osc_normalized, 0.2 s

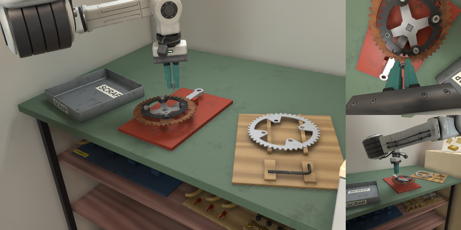R 732 191 99, 0 0 -100, -80 59 0, 11. Base. Camera 131 -679 575, 49 72 -48, 80 -60 -9

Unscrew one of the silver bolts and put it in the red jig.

[0.044, 0.138, -0.005, -0.004, 0.008, -0.212, 0.99, 0.000, 0.000, 0.000]
